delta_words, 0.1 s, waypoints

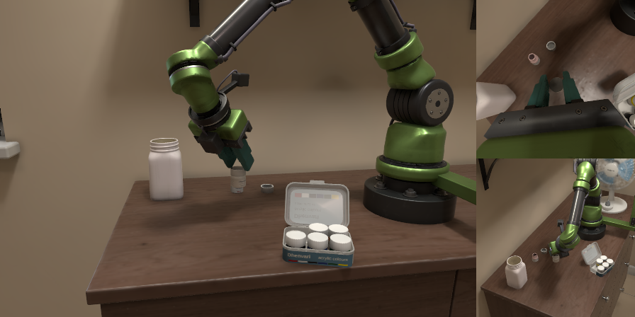R 0 172 667, 34 77 54, 85 0 -53, 29. Camera 278, 0 24 97, 100 1 0

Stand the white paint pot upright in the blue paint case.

R right 5 up 5 near 10 cw 9 close 5
